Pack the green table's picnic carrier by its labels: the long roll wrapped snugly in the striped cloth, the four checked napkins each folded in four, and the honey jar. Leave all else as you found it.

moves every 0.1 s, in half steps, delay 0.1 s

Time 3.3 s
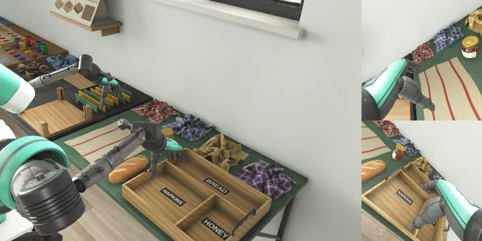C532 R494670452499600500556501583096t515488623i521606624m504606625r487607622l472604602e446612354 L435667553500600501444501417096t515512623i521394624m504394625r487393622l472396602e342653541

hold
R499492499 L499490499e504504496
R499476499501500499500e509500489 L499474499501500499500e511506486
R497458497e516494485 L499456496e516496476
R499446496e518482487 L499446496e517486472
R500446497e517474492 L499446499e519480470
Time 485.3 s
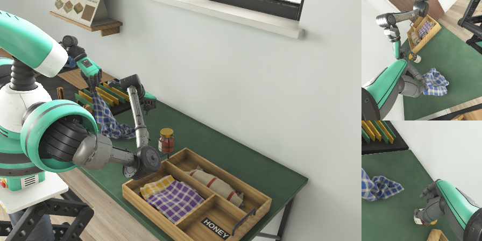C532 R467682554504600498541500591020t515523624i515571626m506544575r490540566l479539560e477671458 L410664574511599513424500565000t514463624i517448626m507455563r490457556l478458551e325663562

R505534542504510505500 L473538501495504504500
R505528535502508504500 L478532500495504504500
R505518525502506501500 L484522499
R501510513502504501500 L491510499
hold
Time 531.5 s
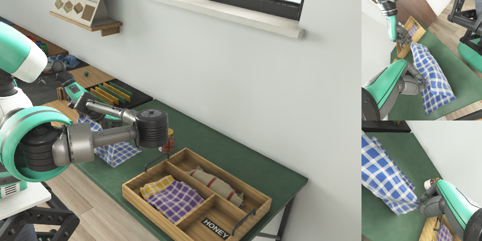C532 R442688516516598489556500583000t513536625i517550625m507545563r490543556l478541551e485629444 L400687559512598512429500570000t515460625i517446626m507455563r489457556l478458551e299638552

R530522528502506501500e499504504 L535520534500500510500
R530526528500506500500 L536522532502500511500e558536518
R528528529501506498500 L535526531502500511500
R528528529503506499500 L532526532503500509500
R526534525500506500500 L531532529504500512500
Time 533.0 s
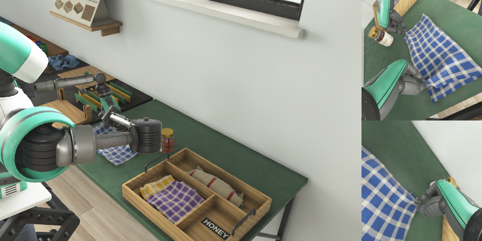C532 R461714536513598488569500572000t513536625i517550625m507545563r490543556l478541551e480640452 L422713582482597518432475568000t515460625i517446626m507455563r489457556l478458551e341659558

hold
R500498500 L500500500
hold
hold
Rt503513496i502490496m500499502r500499502l500499501 L497500501t501488495i502513495m500501503r500501502l500501501
R502498501t502499499i499506500m500500506r500499503l501499505 L495498504t500503498i499497499m500502507r501503506l501501503
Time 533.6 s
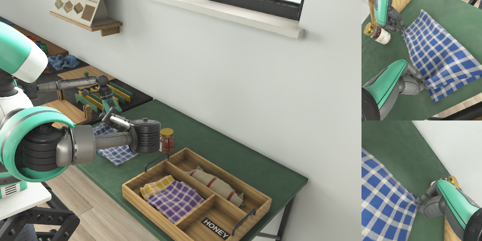C532 R462715536513598488570500571000t513536625i517550625m507545563r490543556l478541551e479641453 L423715582480596520432472568000t515460625i517446626m507455563r489457556l478458551e342659558

R502498504t502490499i498517500m500499510r500498508l501497506 L494498505500498500500t500514499i498486499m500501507r500502509l501502507
R502500504501500503500t502488500i498519500m500499509r500499505l501499507 L494498505t500516500i498484500m500500506r500502507l501502506
R503500502m500498504 L495500504i499486500m500500502
R504500501t500495500i499506500m500500502r500500502 L495500504t500505501i500495500m500500502r500500502l500501502
R503498502t500499500i500501500r500500502 L495498504t500501500m499500502l500500502
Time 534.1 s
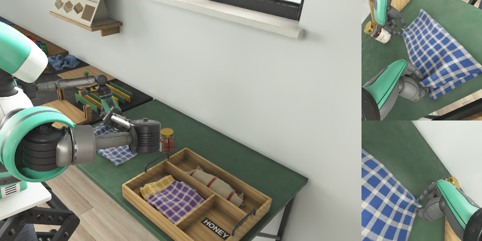C532 R462715537512599488570500571014t515526624i515568625m507543573r490541563l479539558e479641453 L422715584480596519432472568015t515474624i515432626m507456571r490460565l479461558e341659558

R502498504i500499500r500500502l500500501 L495498504i500501500
R502498504r500500502 L495498504m500500502
L495500504m500500502
R502500501r500499501
hold
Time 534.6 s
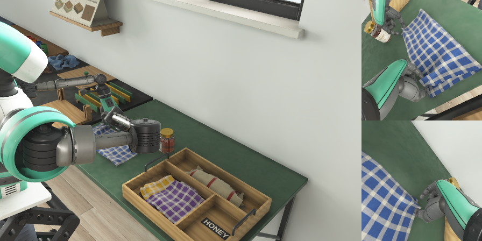C532 R463715537512599488570500571016t515525624i515569625m507543574r490541565l479539560e479641453 L421714585480596519432472568016t515475624i515431626m506457573r490459566l478461560e341659558

hold
hold
R502488501502500501500 L495486504496500495500
R503474502505500503500 L492474509492500490500
R505464503505494503500 L490466508491500492500
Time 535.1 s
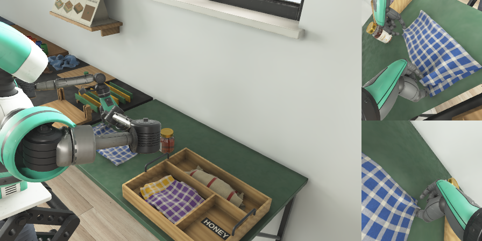C532 R463714538511599489570500571016t515525624i515569625m507543574r490540566l479539560e479641453 L420713585483597518431475568016t515475624i515431626m506457574r490459566l478461560e340659558

R505462503504486505500 L494464501491500492500
R506462502504478505500 L498466496493500493500
R508462503505474506500 L496470495493500493500
R505460503504472508500e519474469 L496470492493500493500
R505458503503472507500 L497468491495500494500
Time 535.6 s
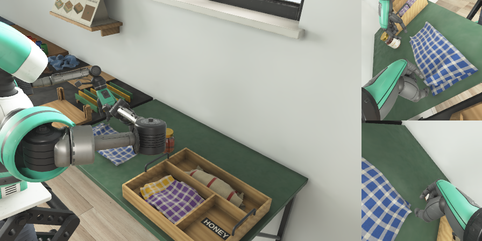C532 R465704539508600495557500582016t515525624i515568625m507543574r490540566l479539560e484637447 L419704585490599511430485570016t515475624i515431626m506457574r490459566l478461560e337657559

R507452505504470505500 L496464488493500495500
R507452505504472505500 L495464487493500495500
R505458503504478505500 L496470488495500494500e485488504
R503468502502484504500 L497478491
R502482501 L499488494497500498500
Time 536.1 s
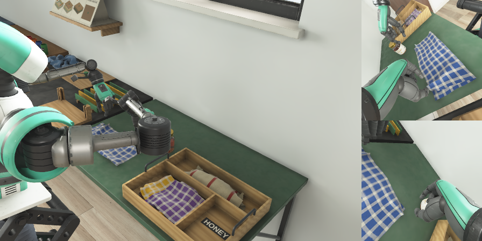C532 R466693540504600499536500593016t515525624i515568625m507543574r490540566l479539560e487631439 L418696582495600506429492570016t515475624i515431626m506457574r490459566l478461560e333655560

R502494501
L500500500
hold
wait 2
R499502497500498500500
hold
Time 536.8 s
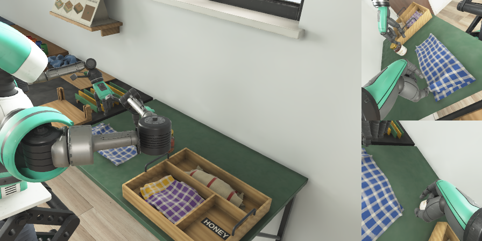C532 R466691541504600499534500594016t515525624i515568625m507543574r490540566l479539560e488630439 L418695581496600504429494570016t515475624i515431626m506457574r490459566l478461560e332655560

hold
hold
R495500504500494500500t500496500i500504500 L496500488t500505500i500496500
R490500508499486502500 L494500474
R485500511499478502500t500496500i500504500 L489500459498500499500t500504500
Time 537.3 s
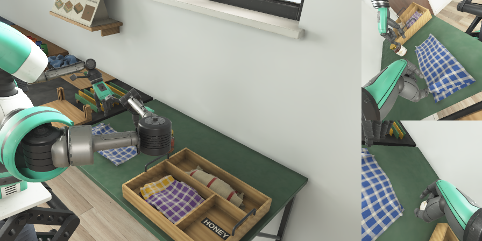C532 R465692541503600499531500595019t515523624i515570625m507544574r490540566l479539560e488631438 L418695579496600504429494570019t515477624i515429626m506457574r490459566l478461560e332655560

R480500515501472503500e497496508 L487500448497500498500
R478502519501470503500 L488502443497500498500
R475504519501468503500 L489504446497500498500
R474506521501468503500 L491506450497500498500
R474506521501468503500 L494504452498500496500
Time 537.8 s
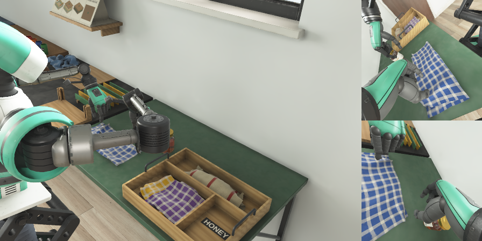C532 R460693545501600499505501600023t515521624i515573625m507544574r490540566l479539560e487631441 L415696566497600502429496570023t515479624i515427626m506456574r490459566l478461560e323655558

R474506521501468503500 L497504454498500496500
R474508521502468501500 L499506456497500498500
R470510523502468501500 L501508457
R466514525500468500500 L504510459
R461518529500468500500e477514540 L507514458
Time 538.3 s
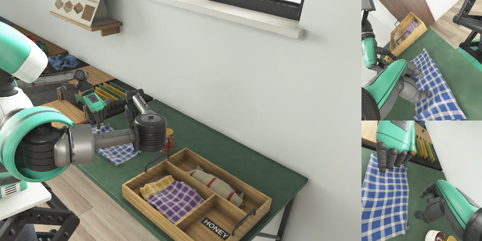C532 R452695551500600500475500597023t515521624i515573625m507544574r490540566l479539560e484634447 L414698554500600501429499570023t515479624i515427626m506456574r490459566l478461560e318656556

R457522531500470500500 L508516460498500499500
R460524531500470500500 L507516461
R461526529500468500500 L509518462
R466528525500468500500 L509518470
R471528521500468500500 L507520476
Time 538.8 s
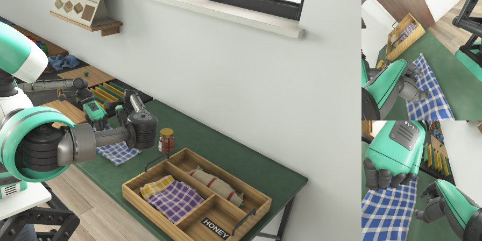C532 R441701559500600499449501586023t515521624i515573625m507544574r490540566l479539560e476640458 L417702544500600500429500570023t515479624i515427626m506456574r490459566l478461560e318658555

R481534514501472498500 L505528486
R487542508503478499500 L500536493
R492544504502486501500 L499538497
R496538502500492500500 L500536500
R499522502 L500522500
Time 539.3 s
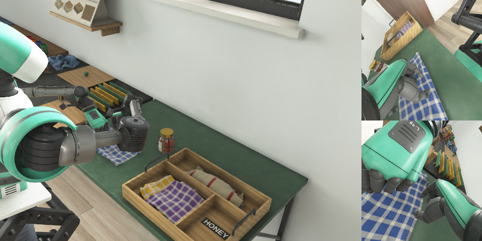C532 R437711562500600500433500574023t515521624i515573625m507544574r490540566l479539560e468648464 L417711541500600500429500570023t515479624i515427626m506456574r490459566l478461560e319661554

hold
hold
hold
R501500498
L500500500
R500504500 L500504500
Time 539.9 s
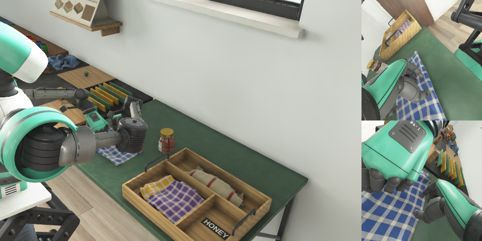C532 R437713562500600500432500573023t515521624i515573625m507544574r490540566l479539560e467649465 L417713541500600500429500570023t515479624i515427626m506456574r490459566l478461560e319662553

R497508501500498500500 L501508498
R497510501 L501510498
R497512501 L499508497
R497510501 L499508497
R497506501
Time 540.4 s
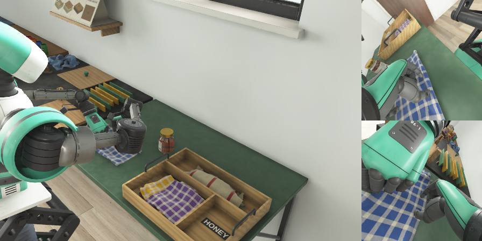C532 R437716562500600500431500573023t515521624i515573625m507544574r490540566l479539560e466650466 L418715541500600500429500570023t515479624i515427626m506456574r490459566l478461560e319663553

Re500494500 L501502498
hold
hold
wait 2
R500502500 L500502500
R500506500 L500504500
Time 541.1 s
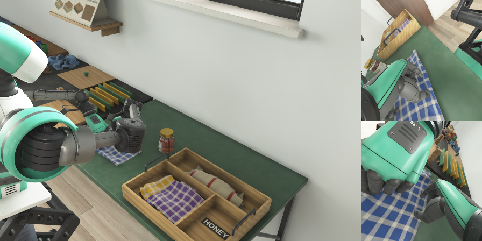C532 R437716562500600500431500573023t515521624i515573625m507544574r490540566l479539560e466650466 L418715541500600500429500570023t515479624i515427626m506456574r490459566l478461560e319663553

R498508499 L498506499
R500506500 L498506499
R501508498 L500506500
L500506500
R501508498500500500500 L499506502
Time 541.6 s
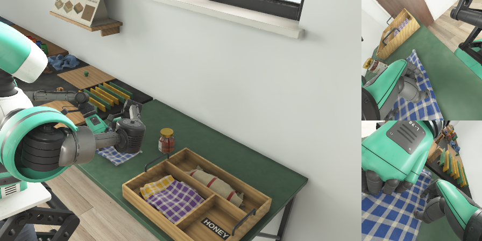C532 R436717563500600500431500573023t515520624i515573625m507544574r490540566l479539560e465651466 L418717541500600500429500570022t515479624i515427626m506456574r490459566l478461560e319664552

L499506502
hold
hold
Rt500506500i500495500 Lt501495500i500505500
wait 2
Rt501505500i500495500 Lt500495500i500506500
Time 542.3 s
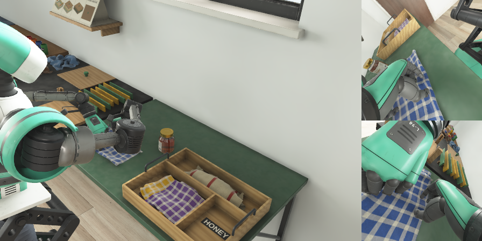C532 R436717562500600500431500573020t514523624i515571625m507544574r490540566l479539560e465651466 L418717541501600500429500570019t515477624i515429626m506456574r490459566l478461560e319664552

R500506500t501505500i500495500 Li500506500
Ri500495500 Lt500496500i500506500
Rt500505500i500495500 Lt500496500i500507500
Rt500505500i500495500 Lt500496500i501507499
R503508499t500505500i500494500 Lt500496500i501508499
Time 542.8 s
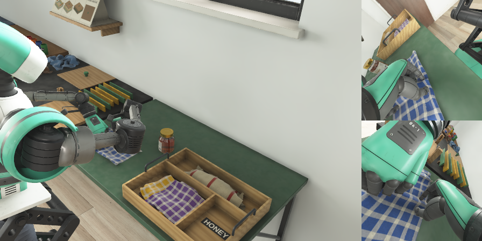C532 R436717562500600500431500573011t515528625i515564626m507544574r490540566l479539560e465651466 L418717540501600500429501570010t515470624i515435626m506457574r490459566l478461560e319664552

Rt500505500i501494500 Lt500496500i501508499
Rt500506500i501494500 Lt500496500i501505500
Rt500506500i501493500 Lt500496500i500505500
R500508500t500506500i501493500 Lt500495500i500505500
Rt500507499i501492499 Lt500495500i501506500
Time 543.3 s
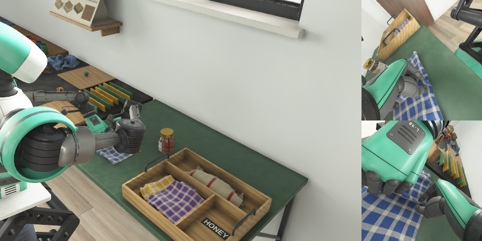C532 R436717562500600500431500573002t515534625i516557627m507544574r490540566l479539560e465651466 L418717541501600500429500570001t515466625i516443626m506456574r490459566l478461560e319664552

Rt500507499i501491498 Lt500494500i501506500
Rt500508499i501493498 Lt500494499i500502499
Rt501509497i501491497l500500499 Lt500493499i500501499
R503506499t502516495i503485495m500500497r500500497l500500497 L499506502t500494498i501507498
Rt502521492i504479491l501500497 Lt501488496i502513496m500500498r500500498l501500498
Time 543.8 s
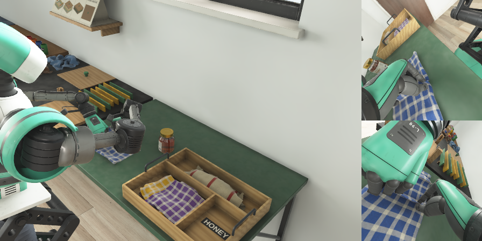C532 R436717562500600500431500573000t515537625i516552626m507544574r490540566l478539559e465651466 L418717541500600500429500570000t515463625i516446626m506456574r490459566l478461560e319664552

R503508499m500500497r500500497 Lt502481493i504519492m500500497r500500497
Rm500500497r500500497l501501498 Lt502479492i504521491m500500497l501500497
Rm500500497l501500498 Lm500500497r500500497l501500497
Rm500500497r500500497l500500498 Lm500500497r500500497
Rm500500497r500500497l500500498 Lm500500497l501500498
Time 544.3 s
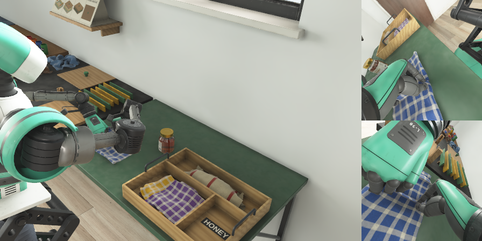C532 R436717562500600500431500573000t514537625i516552626m507544569r490540561l479540556e465651466 L418717541500600500429500570000t515462625i516447626m506456571r490460563l479461557e319664552

Rm500500497l500500498 Lm500500497r500500497l500500498
Rm500500497r500501497l500501498 Lm500500497l500500498
Rm500500497l500501498 Lm500500497r500499497l500500498
Lm500500497l500499498
Rm500501498r499501499l500501499 Lm500500497r500499498
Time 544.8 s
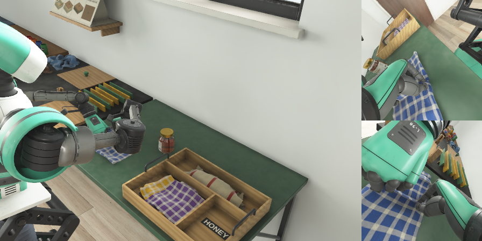C532 R436717562500600500431500573000t514537625i516552626m507544564r490541557l479541552e465651466 L418717541500600500429500570000t515462625i516447626m506456566r490459558l479461553e319664552

Rl500501499 L500508500m500499498r500499498
Rr500501499 Lm500499498l500499499
Rr500502499 L499506502r500499499
Lr499499499l500499499
hold
Lr500499499
hold
Lr500499500
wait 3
R503486499 L499484502
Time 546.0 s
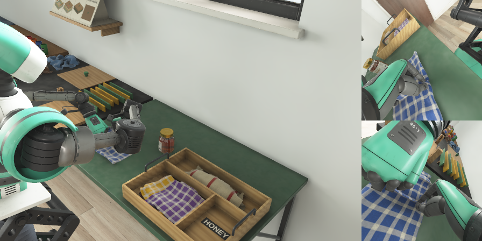C532 R436717562500600500431500573000t514537625i516552626m507545563r490543556l478542551e465651466 L418717541500600500429500570000t515462625i516447626m506455563r490457556l478458551e319664552

R506462499 L501460503
R504446501 L501444503499500502500
R504448498 L499446502
R501466498 L497466501
L498488499
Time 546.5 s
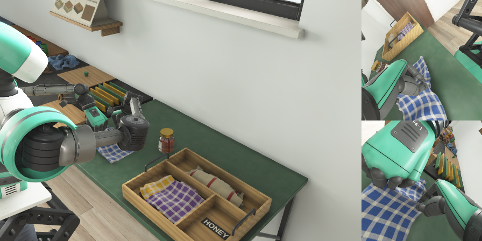C532 R437707562500600500431500573000t514537625i516552626m507545563r490543556l478542551e468647465 L417706541500600500429500570000t515462625i516447626m506455563r490457556l478458551e319661554

hold
hold
L500500500
hold
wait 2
R500486500 L500486500
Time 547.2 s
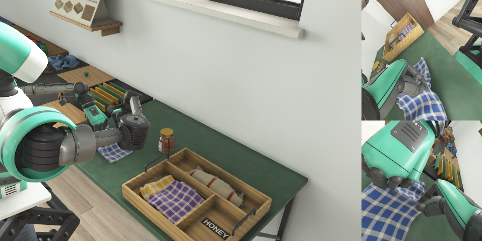C532 R437707562500600500431500573000t515537625i516552626m507545563r490543556l478542551e468646465 L417706541499600500429500570000t515462625i516447626m506455563r490457556l478458551e319661554

R498470499 L500470500
R498450499e511472498 L500452500
R497440498e511466498 L498440496
R497434498e511466498 L499434494
R495432497e509468497 L499434494
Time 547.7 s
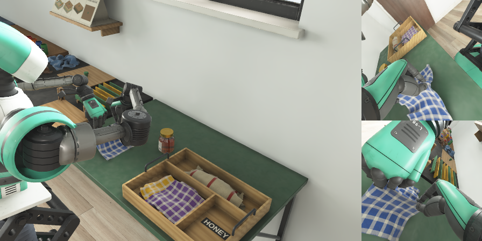C532 R437696562500600500431500573000t514537625i516552626m507545563r490543556l478542551e470641464 L417695541499600500429500570000t515462625i516447626m506455563r490457556l478458551e319658556

R496434495500500500500e511468495 L499434494500500500500
R497432493 L497434493
R497434491 L497434491
R496434488 L496434488
R498436482 L500436483
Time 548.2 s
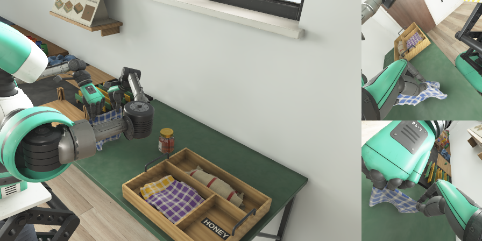C532 R436678560500600500431500573000t514537625i516552626m507545563r490543556l478542551e473633463 L417677539500600500429500570000t515462625i516447626m506455563r490457556l478458551e321654558

R501438477 L501440477
R506442470e520470475 L507444468
R510450461e523472470 L511448459
R515454454e526478462 L515452454
R517456451 L518458452
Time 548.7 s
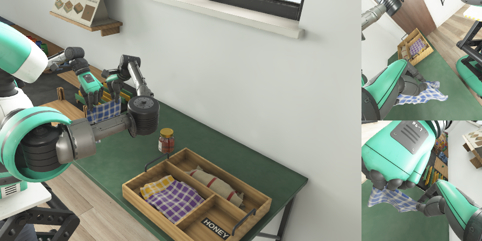C532 R437663552500600500432500573000t514537625i516552626m507545563r490543556l478542551e478626458 L418662531500600500429500570000t515462625i516447626m506455563r490457556l478458551e328651561

R519462448 L521462449
R520466446 L520466446
R523470445 L521470444
R521472444 L524474444
R522478443e521494449 L525478442
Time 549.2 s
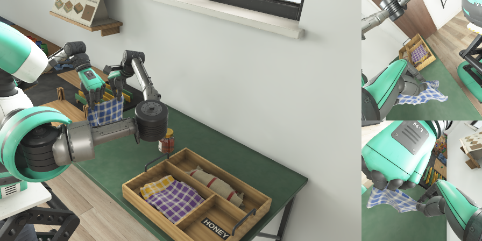C532 R443654538500600500432500573000t514537625i516552626m507545563r490543556l478542551e485623445 L423653518499600500429499570000t515462625i516447626m506455563r490457556l478458551e341649562

R524482444e519492445 L524482444e550486498
R523488453 L520488453
R515494467 L515494467
R507500483 L509498484
hold
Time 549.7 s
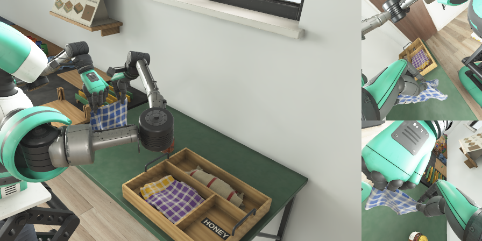C532 R448651526500600500431500573000t514537625i516552626m507545563r490543556l478542551e489622433 L429650505499600501429499570000t515462625i516447626m506455563r490457556l478458551e353647562

hold
hold
hold
hold
hold
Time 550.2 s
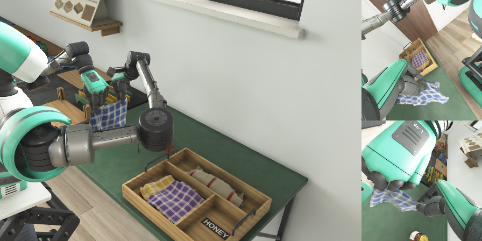C532 R448651526500600500431500573000t514537625i516552626m507545563r490543556l478542551e489622432 L429650505500600500429499570000t515462625i516447626m506455563r490457556l478458551e354647562

hold
hold
hold
hold
hold
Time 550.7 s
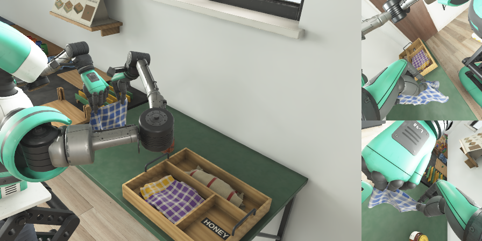C532 R448651526500600500431500573000t514537625i516552626m507545563r490543556l478542551e489622432 L429650506500600500429500570000t515462625i516447626m506455563r490457556l478458551e354647562

hold
hold
hold
hold
hold
